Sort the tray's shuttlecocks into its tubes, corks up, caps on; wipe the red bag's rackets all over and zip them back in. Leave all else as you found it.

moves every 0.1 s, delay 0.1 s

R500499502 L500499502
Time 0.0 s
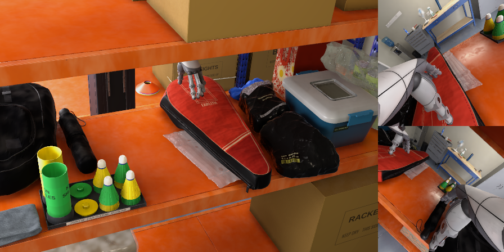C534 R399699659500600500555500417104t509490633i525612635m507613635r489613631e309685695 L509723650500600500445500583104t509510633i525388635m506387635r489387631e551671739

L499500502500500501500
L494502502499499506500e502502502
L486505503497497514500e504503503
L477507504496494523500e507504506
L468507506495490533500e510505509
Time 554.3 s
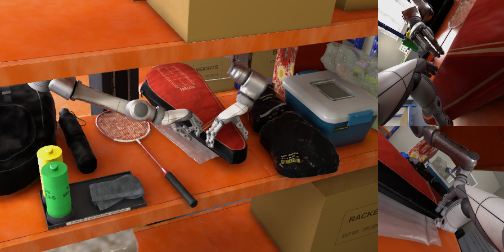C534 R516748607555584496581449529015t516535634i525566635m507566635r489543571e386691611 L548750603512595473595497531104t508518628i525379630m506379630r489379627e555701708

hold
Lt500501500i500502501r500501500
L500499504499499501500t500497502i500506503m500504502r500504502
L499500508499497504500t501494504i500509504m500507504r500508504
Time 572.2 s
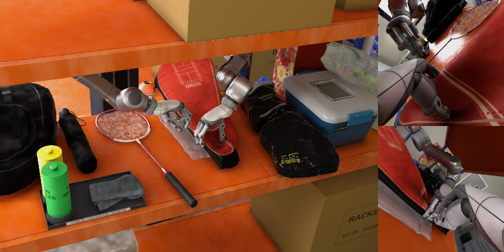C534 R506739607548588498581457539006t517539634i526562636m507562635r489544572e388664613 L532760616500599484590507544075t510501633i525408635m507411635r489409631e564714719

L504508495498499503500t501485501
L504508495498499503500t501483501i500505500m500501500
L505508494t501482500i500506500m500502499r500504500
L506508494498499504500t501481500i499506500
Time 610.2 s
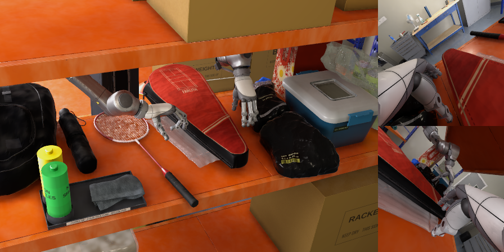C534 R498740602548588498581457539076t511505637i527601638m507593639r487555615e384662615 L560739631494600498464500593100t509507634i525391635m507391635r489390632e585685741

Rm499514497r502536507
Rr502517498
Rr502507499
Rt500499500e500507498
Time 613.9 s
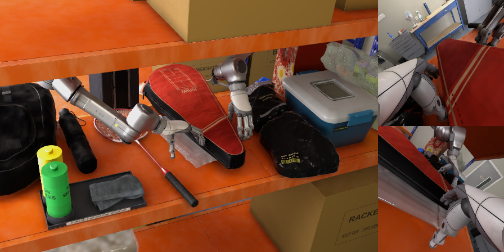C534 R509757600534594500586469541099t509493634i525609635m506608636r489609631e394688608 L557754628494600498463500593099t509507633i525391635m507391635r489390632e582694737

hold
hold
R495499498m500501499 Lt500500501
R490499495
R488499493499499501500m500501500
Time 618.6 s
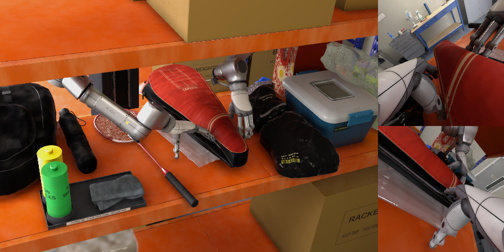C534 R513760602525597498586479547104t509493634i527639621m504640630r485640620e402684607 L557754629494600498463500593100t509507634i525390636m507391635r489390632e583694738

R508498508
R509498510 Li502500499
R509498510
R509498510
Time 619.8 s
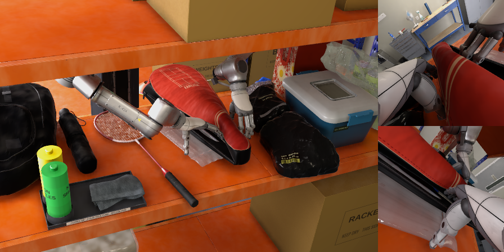C534 R522760609525597498586479546104t509493634i526636622m504639630r485637621e410684606 L558754629494600497462500593099t509507634i524393636m507391635r489390632e583694738

Li503495499
Li504496499
hold
R504497506
R506497508
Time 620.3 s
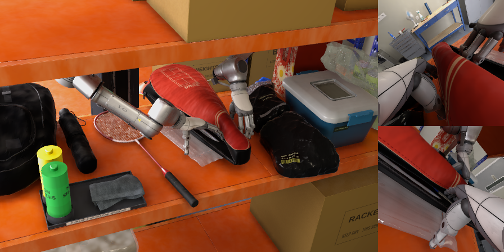C534 R522760609525597498586479546104t509493634i526636623m504639630r485637621e410684606 L558754629494600497462500593100t509507634i524391636m507391635r489390632e583694738

R507497509
R508497509 Li504496498
R508497509
R508496509 Lt500498501i505495498
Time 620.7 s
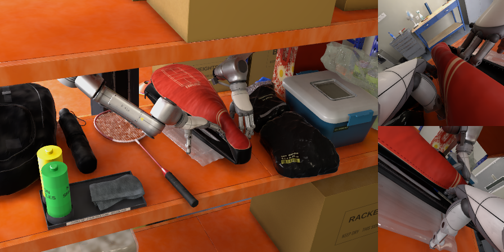C534 R524759610525597498586479546104t509493634i526636623m504638630r485636622e412684606 L558754629494600497462500592099t509507634i524392635m507391635r489390632e583694738

R508496510t500501500
R508497510
hold
hold
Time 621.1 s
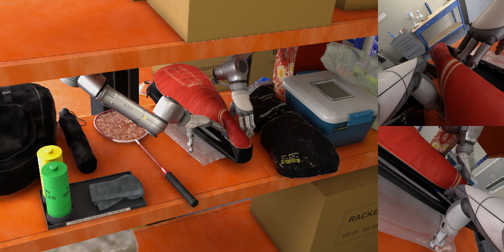C534 R527759611525597498586478546104t509493634i526635623m503637631r484635622e414683606 L558754629494600497462500592100t509507634i524392635m507391635r489390632e583694738

hold
Lt500498500i506494499
R503498506
R503496506 L495501499
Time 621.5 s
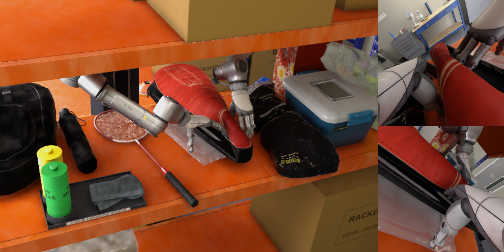C534 R527759612525597498586478546104t509493634i526635623m503637631r484635622e414683606 L558754629494600497462500592099t509506634i524391635m507391635r489390632e583694738

R503494506 L495503499
R502492505 L494505499
R502492505 L494505499i506496499
R503492505 L495506499
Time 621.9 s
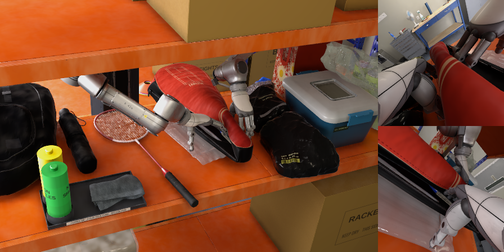C534 R527757612525597498586478546104t509493634i526635623m503637631r485635623e414682606 L558755629494600497462501592100t509506634i525390635m507391635r489390632e583695738

R503492505 L495506499i506497499
L495505500t500499500
L495504500i506499499
Li505499499
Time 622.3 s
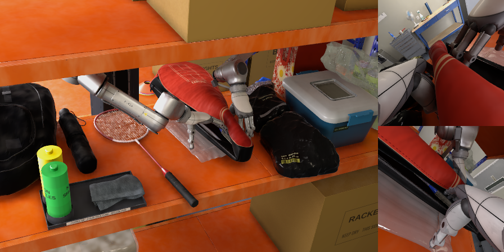C534 R527755612525597498586478546104t509493634i526636623m504637631r485635623e414681606 L558756629494600497462501592100t509506634i525388635m507391635r489390632e583696738

Li505500499
R503498505 Li504500500
R505498507 Lt500500501
R508497509
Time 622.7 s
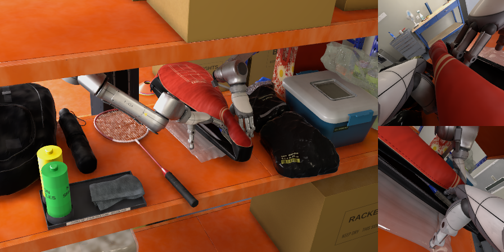C534 R527755612525597498586478546104t509493634i526636623m504637631r485635623e414681606 L558756629494600497462501592101t509507633i526389634m507391635r489390632e583696738

R509497510 Li504501501
R509497510
R509497510 Li504500500
R509497510 Lt500497501
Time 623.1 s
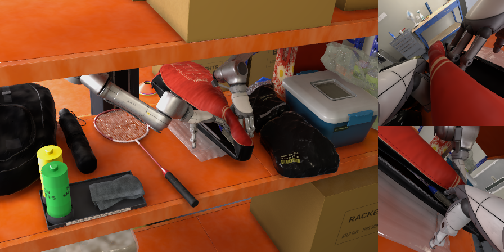C534 R529755614525597498586478546104t509493634i526636623m504637631r485635623e416680606 L558756629494600497462501592102t509509633i525391636m507391635r489390632e583696738

R509498510
R509498510 Lt501496501
R507498509 Lt500497501i502500500
Lt500492502i500504501m500503500r500504500
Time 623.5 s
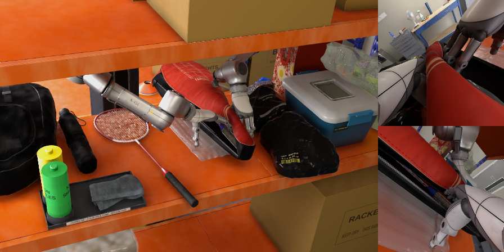C534 R531754615526597498586478546104t509493634i526636623m503637631r485634623e418680606 L558756629494600497461501592101t509508634i525391636m507391635r489390632e583696739

Lt500488502i500507501m500504500r500507500
Lt500489502
R504500506 Lt500493501
Lt499498500i503503500m500501500r500503500
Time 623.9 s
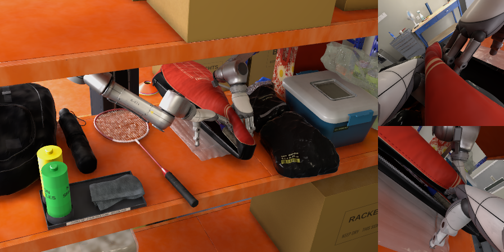C534 R532754615526597498586478546104t509494634i526636623m503637631r485634623e418680606 L558756629493600496462501592089t510500635i521395636m507395635r489396632e583696739

Lt499501499i504501500
R505502507497498504500 Lt499502499
R505506507496498506500 Lt499502499r500501500
Lr500501500
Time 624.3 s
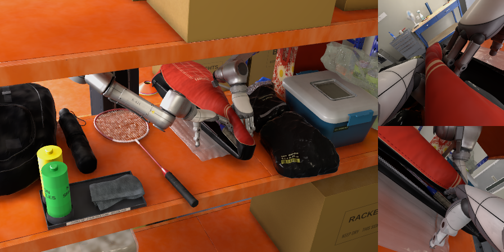C534 R532755616524597497586480546104t509494634i526636623m504637631r485634623e419680606 L559756629494600497461501592089t510501635i521397636m506395635r489399632e583696739

hold
R504500505 Lt500501500r500501500
hold
hold
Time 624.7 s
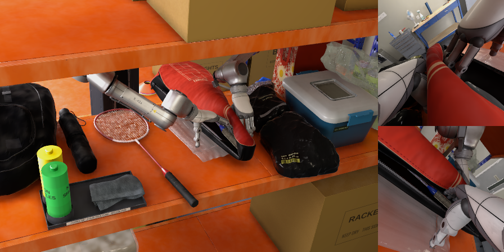C534 R532756616523597496586481547104t509494634i526636623m504637631r486634623e421679607 L559757629494600497461501592090t510502634i521397636m506395635r489400632e583696739

R505505507497498506500 Lt500502500
R506508507495498508500
R506506506496499507500
Rm501508495
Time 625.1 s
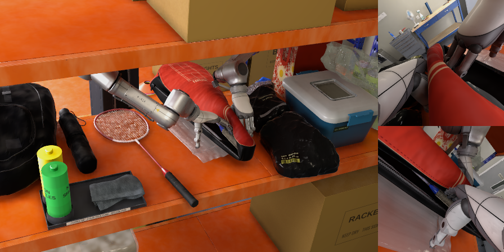C534 R532758616519598494587487548104t509494634i526636623m505637631r487634623e424677607 L559757629494600497461500592090t510503635i521397636m506395635r489400632e583696739

Rm502514491
Rm503518488
R503501504m504518488
R502502503497499505500m505517488
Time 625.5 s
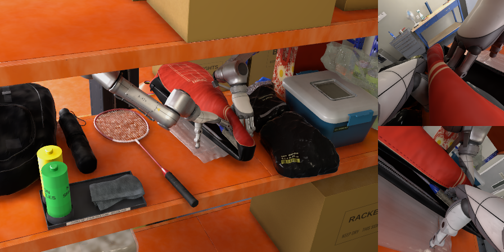C534 R532758616518598494587487548104t509494634i526637622m505641629r487636622e425676607 L559757629494600497461500592090t510503635i520397636m506395635r489400632e583696739

R500502502497499506500m506517487
R499502501497499506500m505517487
R498502500497499505500
R497502500497498505500m503513489 Li504498500
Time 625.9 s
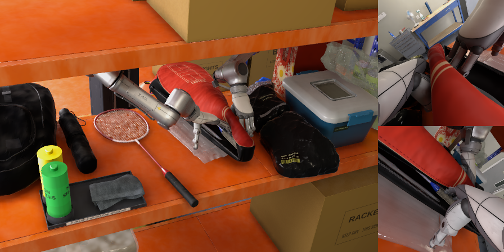C534 R531759615514599492588491548104t509494634i527639621m507647625r487638621e426674607 L559757629494600497461500592090t510503635i520397636m506395635r489400632e583696738

R497502500497499505500m500510492
R497502500498499505500m498505495
R497501500498499505500m496501499
R499501500m495497502
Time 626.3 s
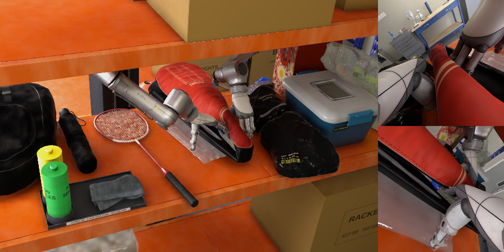C534 R528760613512599490587494548104t509493634i527639621m507649623r486638621e425672608 L559757629494600497462500592090t510503635i520397636m506395635r489400632e583696738

Rm494494504
Rm494491506
Rm494491506
Rm494492505
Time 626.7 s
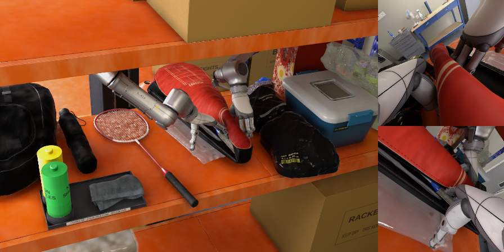C534 R527759613511599490587495549104t509494634i527639621m505644627r485637622e425672608 L558757629493600498462500592090t510502635i521397636m506395635r489400632e583696738

hold
Rm496495502
R499502499m496497500
R496503497m497499498
R495503495m498501498
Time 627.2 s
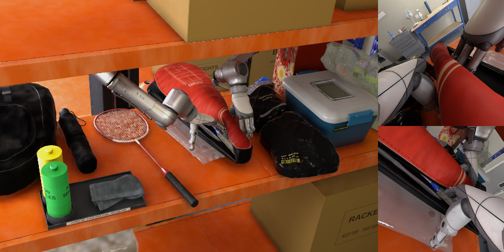C534 R527759613512599490587495550104t509494634i527638621m505643627r485636622e424672608 L558757629493600498462500592090t510502635i521396636m506395635r489400632e582696738

R495502495m498502498
R495502495498501504500m499502499
R495502495m498502501
R495502495m498497504
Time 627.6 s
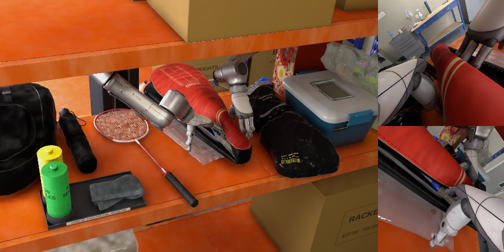C534 R524760610511599489586496550104t509494634i527639621m506647624r486638621e422672607 L558756629493600498462500592090t510502635i521396636m506395635r489400632e582696738

R495502495m497494506
R497502497m495489508
Rm494485508
Rm493490505 Lt500501499
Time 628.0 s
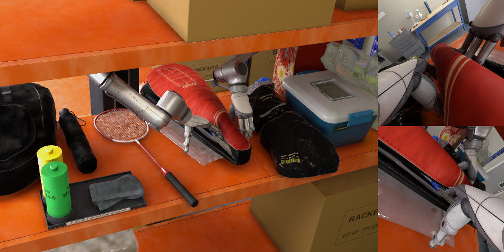C534 R522759609511599490586496550104t509493634i527639621m507648626r485638621e420672607 L558756629493600498462500592092t510503635i522395636m506395635r489400632e582696738

Rm493494502
Rm493496501 Li503501500
Rm493497500
Rm494496501 Lr500501500
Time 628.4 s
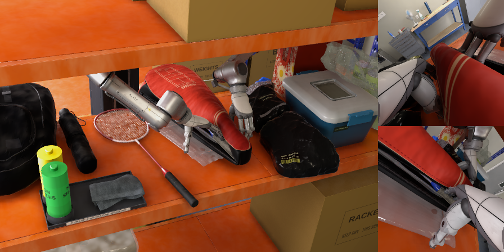C534 R522760609511599490586496550104t509494634i527639621m505647626r485638621e419672607 L558756629493600497462500592091t510502634i522395635m506395635r489400632e582696738

Rm496494502 Li503502500
Rm497492504
R501501501m499491505
R502497501m500490506 Lt500501500m500501500
R502494502498502504500m501490507 Lr500501500
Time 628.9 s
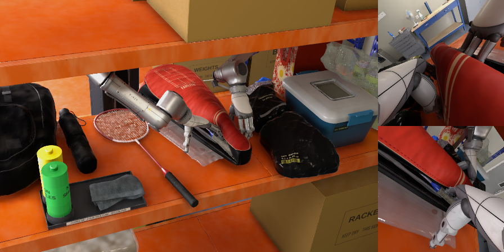C534 R522759609511599490586496550104t509494634i527639621m504645626r485638621e419672607 L558756629493600497462500592091t510503634i522395635m506395635r489401632e582696738

R503492503m501492507
R503490504m501495505
R504489505498501503500m501498502
R505489505498501503500m500501498
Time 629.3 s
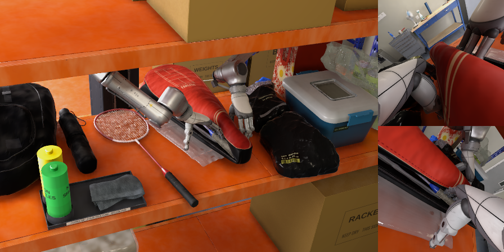C534 R522756609509599489587497549104t509494634i528636623m506641630r485636622e420669608 L558756629494600497462500592091t510503634i522395635m506396635r489401632e582696738

R506489506498501503500m500507493
R506488506m499507493
R504491505499501502500m499507493
Rm498509492
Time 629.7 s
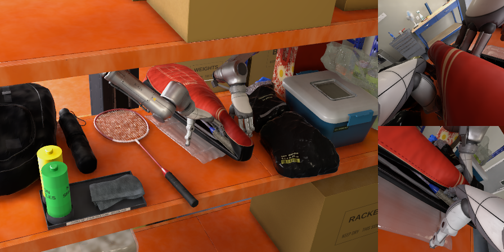C534 R523753610507599487588500548104t509494634i527637622m506641628r485637622e423664609 L558756629494600496462501592092t510504634i522396635m506396635r489401632e583696738

Rm498512491
Rm498514490
R503497503m499511493
Rm500505498
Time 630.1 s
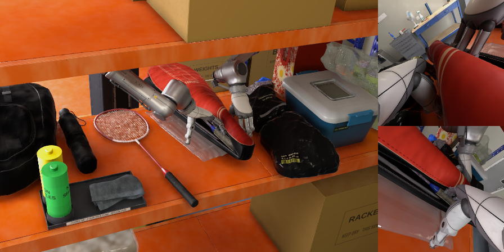C534 R523752610506599487588501547104t509494634i527638621m505644626r485638621e423663609 L558756629494600496462501592092t510504634i522396635m506396635r489401632e583696738

Rm501501500
Rm500501500e504507499
Rm501502499e500514497
Rm501505497e499518496
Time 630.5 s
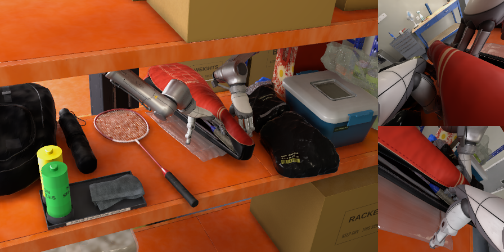C534 R523752611506599487588501547104t509494634i527638622m505642628r485637621e423664609 L558756629494600496462501592092t510504634i522396635m506396635r489401632e583696738

R502497503m501508495e499520496
Rm501510494e499521496
Rm501511492
Rm501511491
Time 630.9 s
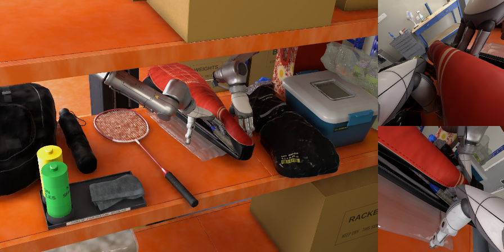C534 R523752611506599487588501547104t509494634i527638622m506644628r485637622e420671607 L558756629494600496462501592092t510504634i522396635m506396635r489401632e583696738

Rm500503497
Rm500501499
Rm500501500
Rm500502499
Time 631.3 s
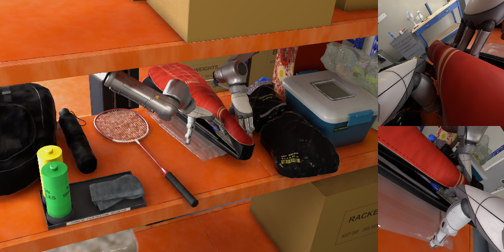C534 R523752610505599487588501547104t509494634i527638621m506643628r485638621e419672607 L558756629494600496462501592092t510504634i522396635m506396635r489401632e583696738

hold
hold
R503499504497500504500
R504500505495501508500
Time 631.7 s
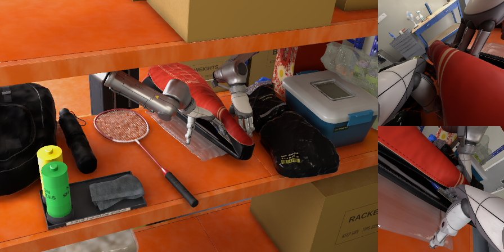C534 R523752610505599487588501547104t509494634i528637622m506641629r485637622e419672607 L558756629494600496462501592092t510504634i522396635m506396635r489401632e583696738

R505500506493501511500
R505501506493501512500
R505500505494502511500
R504499505495502509500 Lt500499500
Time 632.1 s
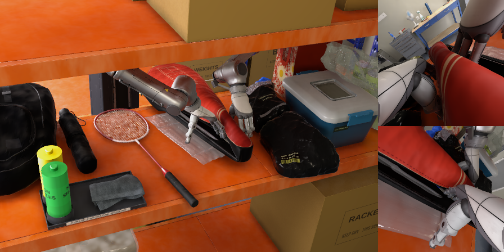C534 R523754611492598480588517545104t509494634i527636623m506641629r485637622e428665609 L558756629494600496462501592092t510504634i522396635m506396635r489401632e583696738

hold
hold
hold
hold
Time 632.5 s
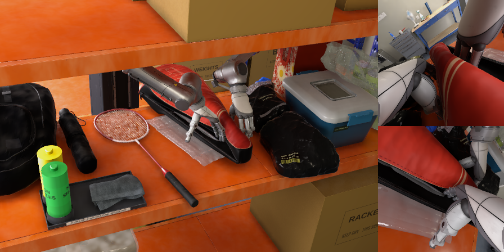C534 R523754611484596476587525543104t509494634i527636623m506641629r486637622e434662611 L558756629494600497462501592091t510504634i521396635m506396635r489401632e583696738

R505493503498500502500
R506490504497500505500
R506488505497500505500
R505489504498500505500
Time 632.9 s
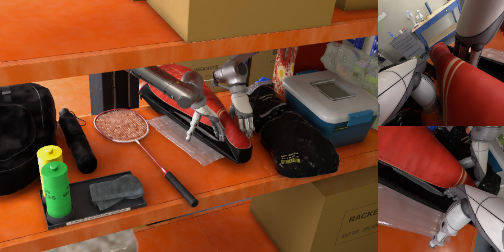C534 R523753611480595474586529543104t509494634i527636623m506641629r486637622e436660612 L558756629494600497462500592091t510504634i521396635m506396635r489401632e583696738

R504491503
R504494503499500501500
hold
hold
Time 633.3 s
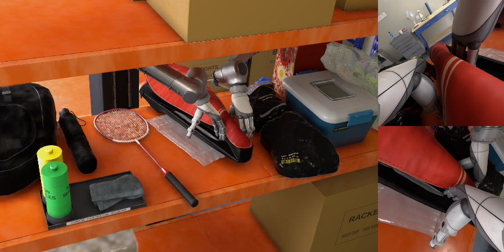C534 R523751611476593472584535542104t509494634i527636623m506641629r486637622e439657613 L558756629494600497462501592091t510504634i521396635m506396635r489401632e583696738

Rt498488496
Rt500498500
Rt501507500
Rt503523504
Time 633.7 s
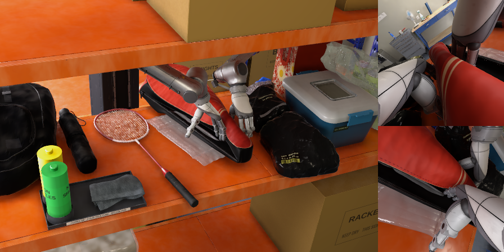C534 R523751611475593472584535542104t508487632i527636623m506641629r486637622e439657614 L558756629494600497462501592091t510504634i521396635m506396635r489401632e583696738

Rt506540503
Rt507540500
Rt508543493
Rt508541487
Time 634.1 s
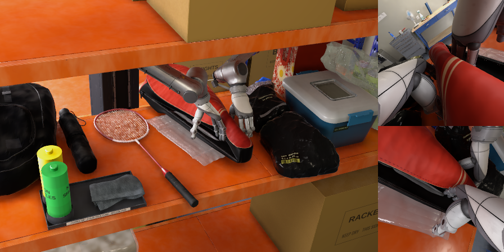C534 R523751611475593472584535542097t514526636i527636623m506641629r486637622e439657614 L558756629494600497462501592091t510504634i521396635m506396635r489401632e583696738

Rt507536484
Rt505525486
Rt503515489
Rt502509491
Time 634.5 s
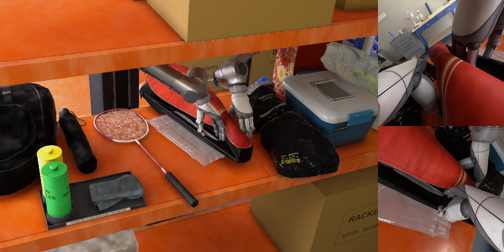C534 R523751611475593472584535542051t523571620i527636623m506641629r486637622e439657614 L558756629494600497462501592091t510504634i521396635m506396635r489401632e583696738

R503495503501500498500t502509489
R502493502503499494500t502508489
R501491501506498490500
R503490502507498489500
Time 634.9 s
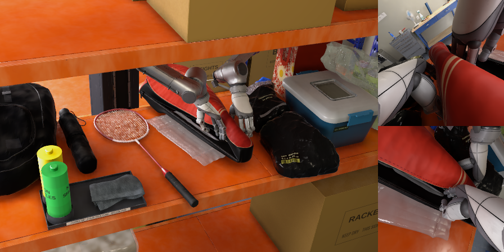C534 R523750611478594473585532543039t526583607i527636623m506641629r486636622e437658613 L558756629494600497462501592091t510504634i521396635m506396635r489401632e583696738

R506489504506498489500
R509491507504499491500
R510495509503499494500
R510497510502499496500
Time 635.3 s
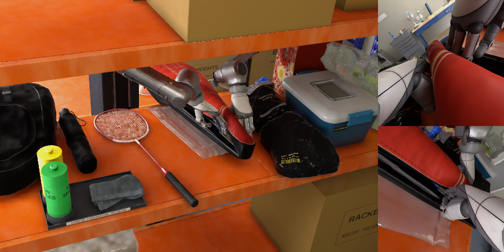C534 R525748612492598480587516546037t527585604i527637622m506640630r485636622e429663610 L558756629494600496462501592091t510503634i522396635m506396635r489401632e583696739

R509498509502499496500
R507498507
hold
R503498505
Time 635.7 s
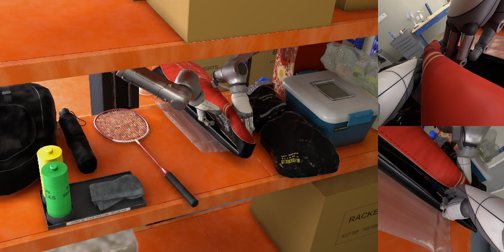C534 R528748614498599483588510547037t527585604i527638622m505640630r485635623e428665609 L558757629493600496462501592091t510503634i522397635m506396635r489401632e583696739

hold
hold
R505500506500499500500
R507501508500499499500
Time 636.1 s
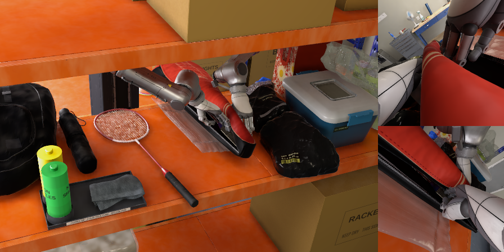C534 R528748614498599484588509546037t527585603i526638622m505640630r485635623e428665609 L558757629493600496462501592091t510503634i522397635m506396635r489401632e583696739

R508502510500498499500
R508503510500498498500t500499498 Li503500500
R508505509t499496500
R507506508500498499500t499493502
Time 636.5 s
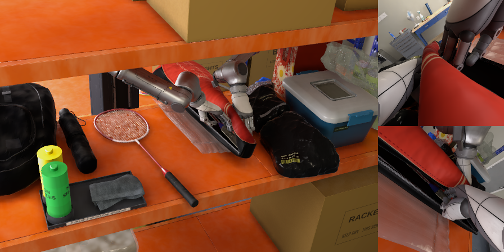C534 R530750616502599485589505546037t527585602i526637622m505639630r484634624e429667609 L558757629493600496462501592090t510504634i521398635m506396635r489401632e583697739

R506507508500498499500t499494502 Lt500499500
R505507507500498499500t499497500 Lm500501500
R505503507t501501495
Rt502506491m503511492 Lr500501500
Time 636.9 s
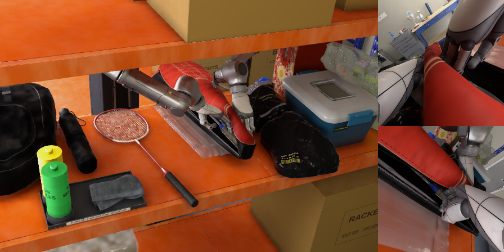C534 R531753616504599486589503546042t526580602i526637622m504639631r485633624e429670608 L559757629493600496462501592090t510504634i521398635m506396635r489401632e583697739

Rt503510487m504513490 Lt500498500i504499500
Rt503511485m505514490
Rt502507494m506517488
Rt499499507m508517487 Lt500498500i504500500m500501500r500501500
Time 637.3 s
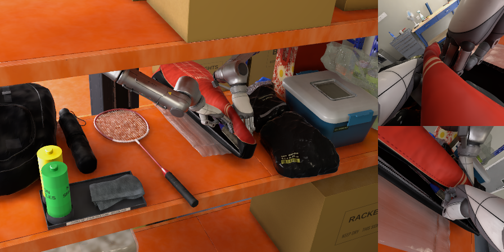C534 R532753617505599487589502546033t529591587i526638621m505641629r485635623e429671608 L559757629493600496461501592089t510503633i521399635m506397635r489402632e583697739

Rt498495513m509517487
Rt498494512m505511493
Rt498495509m501504498 Lt500498501i504500500m500502500r500501500
Rt498494507m500502499
